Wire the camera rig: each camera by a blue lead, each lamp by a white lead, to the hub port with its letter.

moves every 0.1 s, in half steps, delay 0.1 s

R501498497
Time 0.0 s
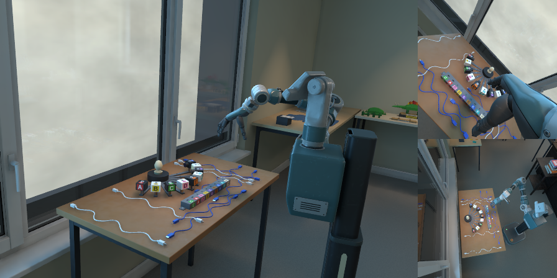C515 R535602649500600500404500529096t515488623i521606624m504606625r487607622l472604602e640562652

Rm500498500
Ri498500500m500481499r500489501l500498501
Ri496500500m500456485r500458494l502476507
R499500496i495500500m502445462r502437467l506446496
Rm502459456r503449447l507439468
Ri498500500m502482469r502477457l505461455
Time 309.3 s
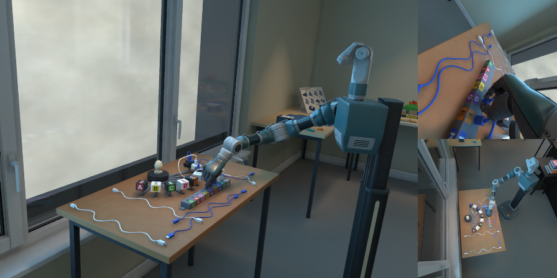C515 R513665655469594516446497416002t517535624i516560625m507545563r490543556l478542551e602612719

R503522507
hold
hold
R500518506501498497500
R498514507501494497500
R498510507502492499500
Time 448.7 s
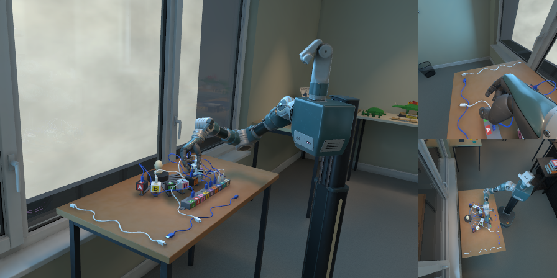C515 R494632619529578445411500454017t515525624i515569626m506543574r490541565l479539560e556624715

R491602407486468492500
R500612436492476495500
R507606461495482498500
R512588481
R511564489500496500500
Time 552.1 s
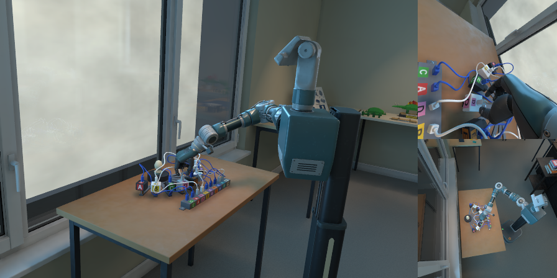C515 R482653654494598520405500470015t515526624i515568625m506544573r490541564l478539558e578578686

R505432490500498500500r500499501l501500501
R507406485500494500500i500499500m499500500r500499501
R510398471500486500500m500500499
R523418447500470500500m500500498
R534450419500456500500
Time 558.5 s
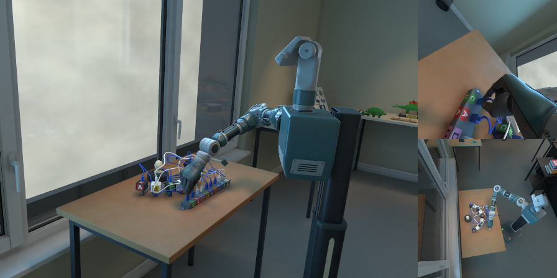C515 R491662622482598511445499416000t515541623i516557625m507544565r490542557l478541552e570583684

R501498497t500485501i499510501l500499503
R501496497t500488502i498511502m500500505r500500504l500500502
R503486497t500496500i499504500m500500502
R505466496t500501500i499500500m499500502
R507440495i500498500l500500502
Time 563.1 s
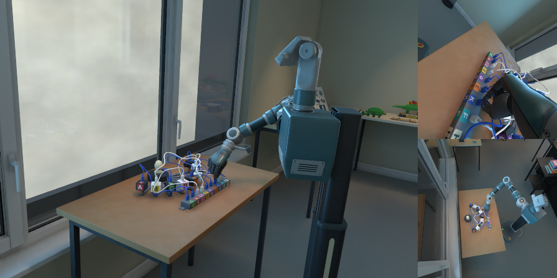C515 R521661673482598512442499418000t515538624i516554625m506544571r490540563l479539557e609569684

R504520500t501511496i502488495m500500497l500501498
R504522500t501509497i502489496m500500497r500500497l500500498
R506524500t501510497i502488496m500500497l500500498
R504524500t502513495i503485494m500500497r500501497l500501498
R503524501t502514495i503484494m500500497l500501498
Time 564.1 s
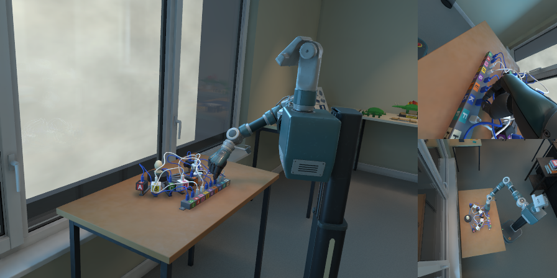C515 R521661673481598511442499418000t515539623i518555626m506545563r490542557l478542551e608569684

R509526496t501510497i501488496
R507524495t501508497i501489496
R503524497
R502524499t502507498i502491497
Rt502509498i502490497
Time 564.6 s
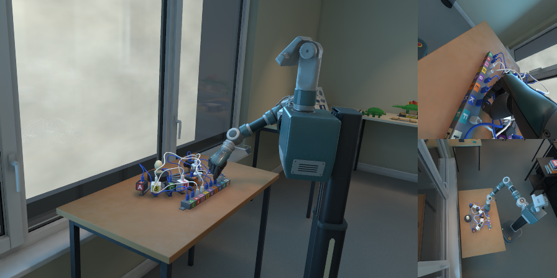C515 R521662672482598512442499418000t514538623i516554625m506545563r490542556l478542551e608569684

R503524503t502514495i503485494
R505524502t502516494i503484493
R507524502t502513496i502486495
Rt501512496i501487495
hold
Rt501510497i501489496
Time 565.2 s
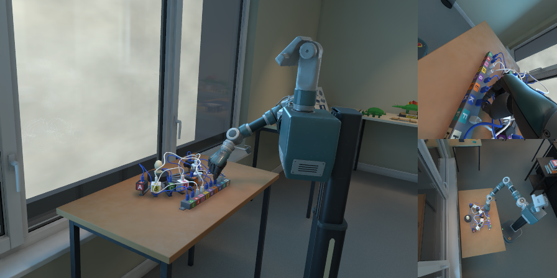C515 R521661672482598512442499418000t515538624i517554625m506545563r490542556l478542551e608569684

Rt502508497i502490496
R504520500t502507498i502491497
R502510499t501501499i500498498m500499503r500500502l501499502
R501502497t501492501i499508500m500499504r500498507l501499503
R501500497t500488501i498512500m500499506r500498509l501498504
R500498496t500489501i499513501l500499503
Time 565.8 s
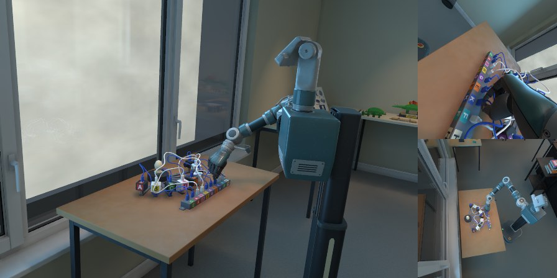C515 R521662673483598512442500418001t515535624i516557625m506544566r490541561l479541554e608569684

R500496494i499511500r500500504
R500486494t500498500i500503500m500500502l500500502
R503464497i500499500m500500502
R505438496500502500500m500500502l500500502
R507412495500506500500m500500502
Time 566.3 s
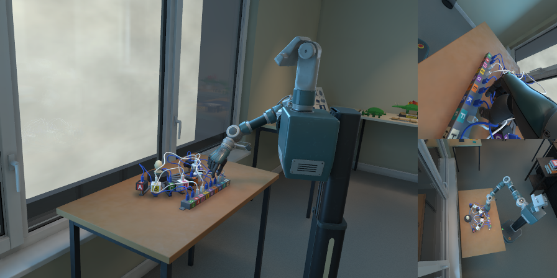C515 R522657672483598512442500418015t515526624i515568625m506543571r490540566l478540557e610568683

R502394499500512500500m500500502e547490482
R493380511500524500500m500500502l501500501
R482386526500534500500m500500502
R469412542500544500500
R458446554500550500500l500499501
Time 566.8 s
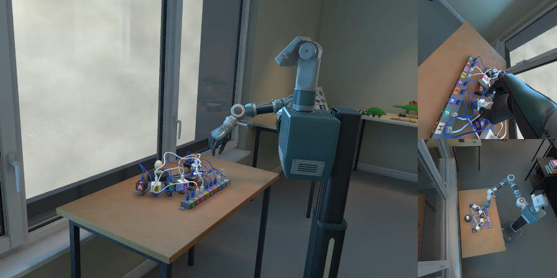C515 R520629676486598515427500431014t515526624i515568625m506543574r490540566l479540559e621564679

R452476561500550500500
R449494564500550500500
R451504563501552502500
R454506564501552502500
R455502564503550501500
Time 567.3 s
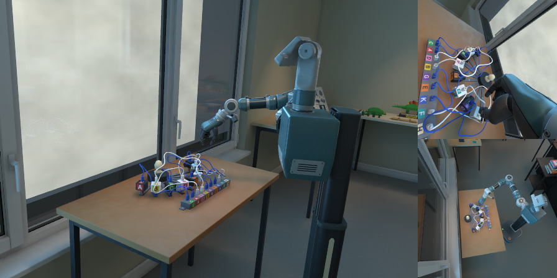C515 R507625693494598519404500471014t515526624i515568625m506543574r490540566l478539560e613563682

R455500564503550501500
R455502564502552499500
R455506562500552500500
R457512561501552502500
R460522560503550501500
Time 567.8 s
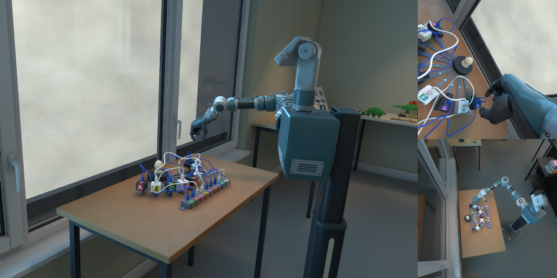C515 R495625711504598519401500517014t515526624i515568625m506543574r490540566l478539560e600567685

R463532556502550499500
R467540549502550499500
R474546540502546499500
R483552528502538499500e442522498
R490556514502528499500e458514496
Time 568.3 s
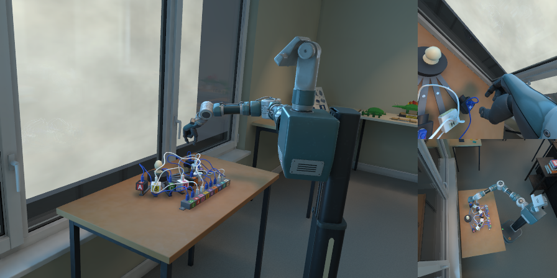C515 R486635724512598516418500557014t515526624i515568625m506543574r490540566l478539560e583574686

R498548505503518501500e469514497
R503536501
R507528502
R507522502500500500500
R507522502
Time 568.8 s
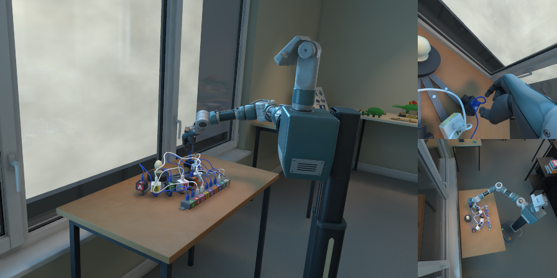C515 R486646726513598515425500566014t515526624i515568625m506543574r490540566l478539560e577577686

R505522502
R504520500
R506512498
hold
Ri500498500
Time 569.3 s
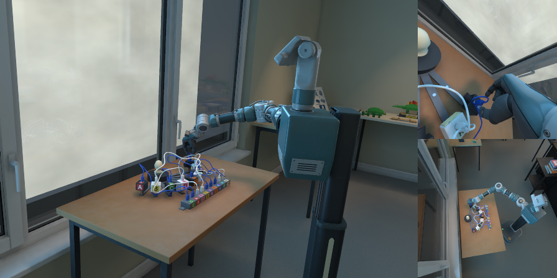C515 R486651727514598515425500566015t515526624i515569625m506543574r490540566l478539560e576578686

hold
R504500499t500504500i500495500
R502502499t500505500i500494500
Ri500493500
Rt500504500i501492499
R503500497t500504500i501492499
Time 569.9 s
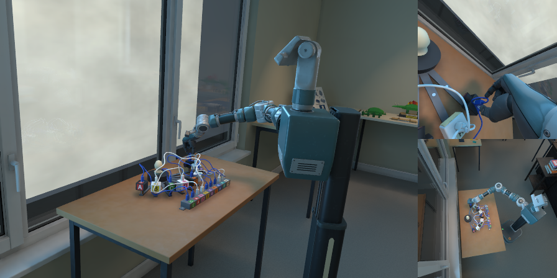C515 R486651727514598515425500566009t515531624i515565626m506543574r490540566l478539560e576578686

R503502497t500504500i501492499
Rt500504500i500497499
R505502496t500504500
R507504495t502516494i504480493m500500499r500500499l501500499
R507506495t505535481i508460479m500500497r500500497l501500497
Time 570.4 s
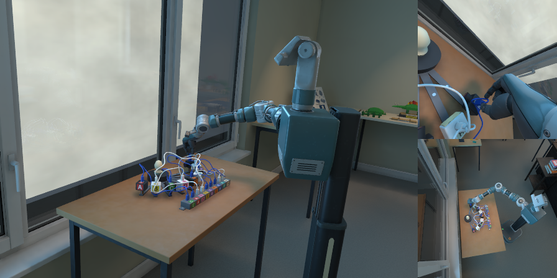C515 R487651727514598515425500566002t515536624i515563626m506543574r490540566l478539560e576578686

R507508495t509548464i513447460
R505510496t508547465i512449460m500500497r500500497l501500497
R505510496t506541469i513449460m500500497r500500497l501501497
R503512497t505538471m500500497
R501516497m500500497r500500497l500500498
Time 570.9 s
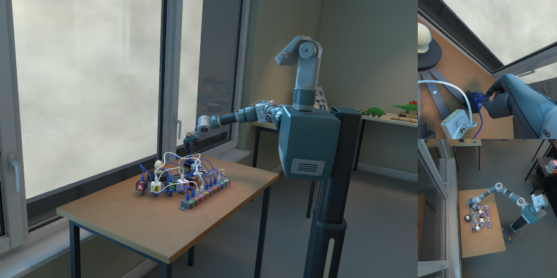C515 R488652727513598516425499566000t519548619i515562625m507544570r490540562l479540555e577578686

R499518498i513448461m500500497r500500497l500500498
R497520497m500500497l500500498
Rt503535473i513449462m500500497r500501497l500501498
R495522498m500500497
R496522500l500501499
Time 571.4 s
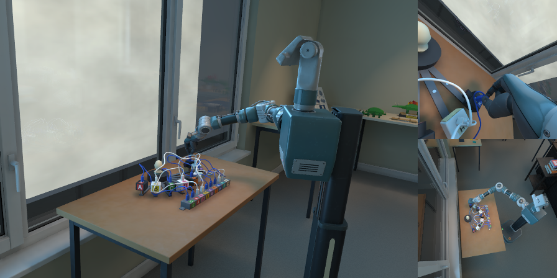C515 R489652727512598516425498566000t521549619i516560624m507544565r490541558l479540552e577578686

R497522499m500501498r500501499l500501499
R497522497
R498522494r500501499
R495522493r499501499
R493522492
R489522493r500501499
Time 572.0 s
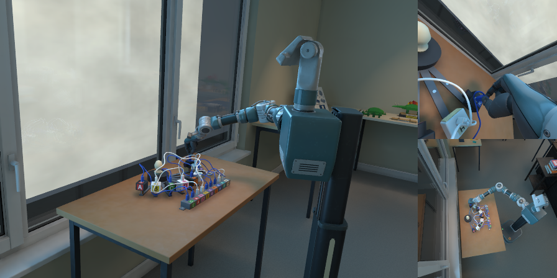C515 R489652727512598517425498566000t521549618i516560624m507545563r490542556l478541551e577578686

R490522495
R491522499r500501500
hold
R494522500i512450463
R495522498
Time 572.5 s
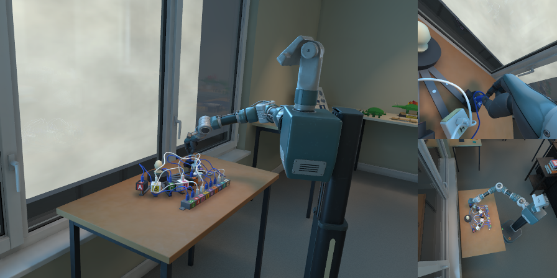C515 R489652727513598516425498566000t521549619i516560624m507545563r490543556l478541551e577579686

hold
hold
hold
R494516496
R493510494
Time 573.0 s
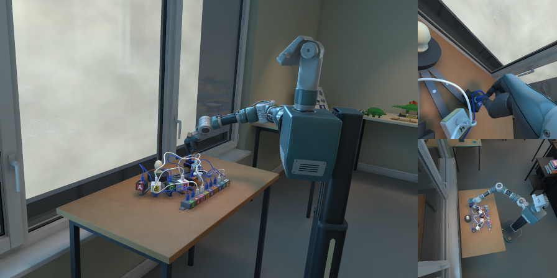C515 R489652727512598516425498566000t521549619i516560624m507545563r490543556l478541551e577579686

R495508493
R497510493
R497512493
R497516493
R495520493
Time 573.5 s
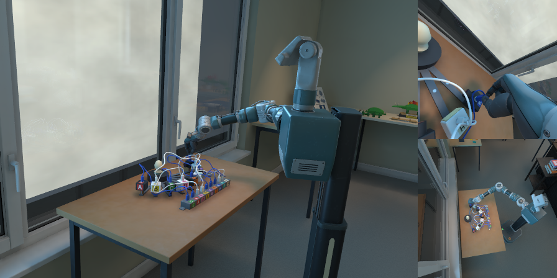C515 R489652727513598516425499566000t521550618i516560624m507545563r490543556l478541551e578578686

R495524493
R496524495
R499524496
R500524496
R499524492
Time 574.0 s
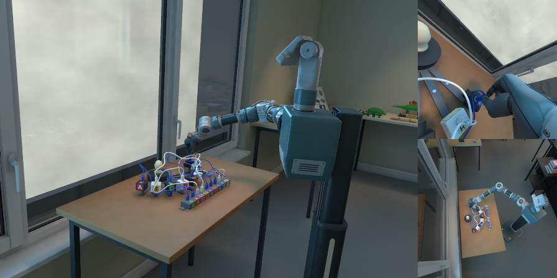C515 R489652727512598517425498566000t521550618i516560624m507545563r490543556l478541551e578578686

R498524490
R494524489
R492524490
R491524493
R490524495
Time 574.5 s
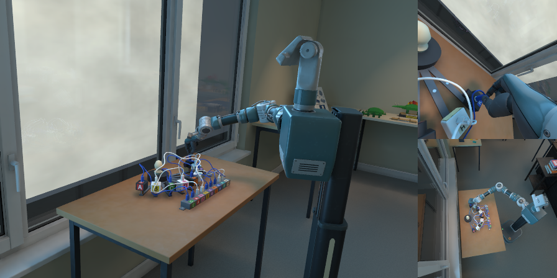C515 R489652727512598517425498566000t522551618i516560624m507545563r490543556l478541551e578578686

R493524498
R495524498
R497524497
R496524495
hold
R495524493
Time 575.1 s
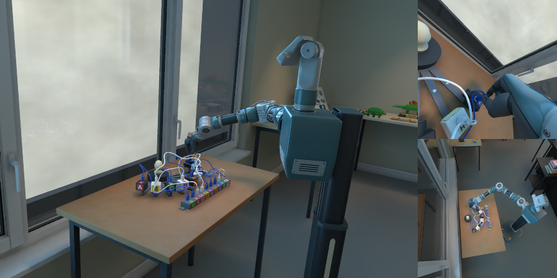C515 R489652727512598517425498566000t522551618i516560624m507545563r490543556l478541551e578578686

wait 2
R499514496t501529478i511453468m500500501l500500501
R501506497t498511493i506470486m500498503r500498504l501498502
R501502497t494487504i501495499m500499506r500497508l501498505
Rt493478506i499506501m499499510r500498506l501498507
R500500494t492476506i499509501
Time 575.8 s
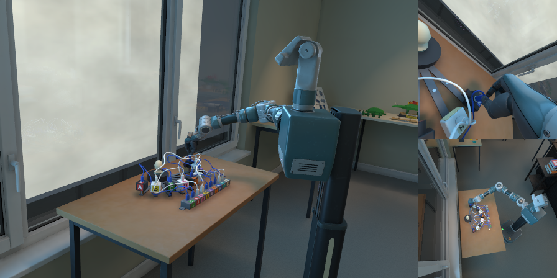C515 R489652727513598516425499566000t522548619i516558624m507543566r490541560l479540553e578578686

R500498494t494481504i499510502r500500502
R495492493t498494501m500501502r500500502l500500502
R492490496t500501500r500500502
R489490498i500498500r500500502
R489492498t501503500
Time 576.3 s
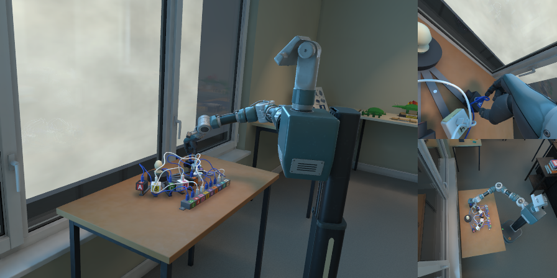C515 R488652727514598515425500566016t514525625i515569626m506544574r490540565l479539559e578578686

hold
hold
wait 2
R501498497
Rt500505500i500493500
R500498496
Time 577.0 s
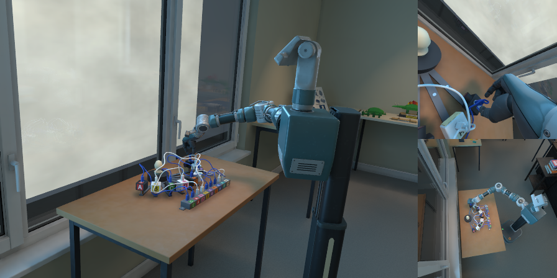C515 R486651727514598515425500566012t515528625i515566626m506544574r490540566l479539560e576578686

R500500496t500506500i500493500
Rt500506500i501494500
Rt500502499i500496499
Rt501512496i502485495m500500498r500500499l500500499
R503500497t500503500i500497499m500499500r500499500l501500500
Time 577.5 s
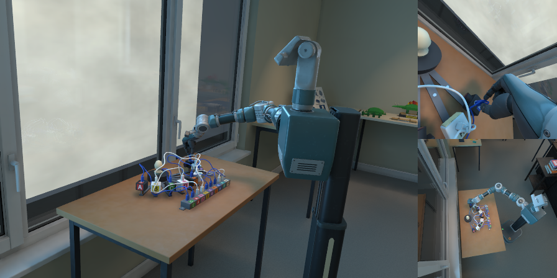C515 R486651727514598515425500566001t515535625i516558626m506544574r490540566l479539560e576579685

Rt500503500i501495499
R502500495t501513496i502485495m500500499r500500499l500501499
R503502497t503523490i505475489m500500497r500500497l500500497
R503504497t502518493i504480492m500500497
R503506497t502512496i503485495m500500497r500500497l501501497
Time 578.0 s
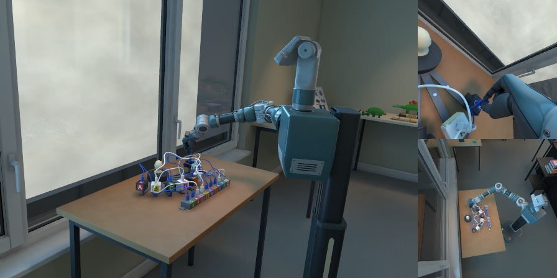C515 R486651727514598515425500566000t515539624i516555626m506543572r490540564l479539558e576579685

R505508496t500503499i499494498m500500497r500500497l501501497
R504510494t500499500i495499499m500500497
R505512496r500501499
R504512499m500500501r500501501l500500502
R506512498t502504499i501495499m500500502r500501502
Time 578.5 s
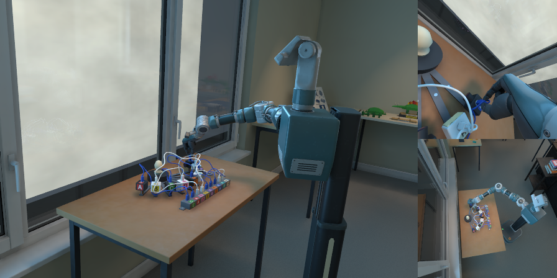C515 R486652727513598516425500566000t514537624i516555625m506543568r490540561l479540554e576579685

R505514496t502509498i502491498m500500501r500501501l500500501
R505516496t502515496i502486495m500501498r500501498l500500498
Rm500500497
R507518497t502511497i502489496m500500497r500500497
R508518499t502508497i502492497m500500497r500501497l500501498
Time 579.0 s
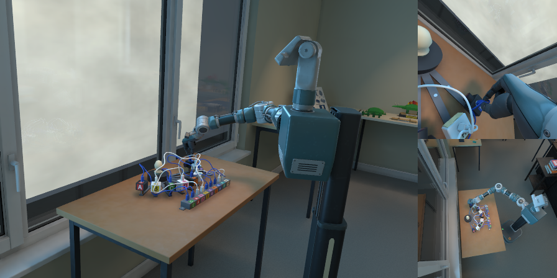C515 R486652727513598516425499566000t514537624i516554626m506544567r490541560l479540554e576579685

Rt502506498i501493498
R509518496t501505499i500495499r499501499
R510518492t501504499m500500501r499500501l500500501
R508518493i501496499m500500503r500499502l501499502
R506518493m500500504r500499503l501499503
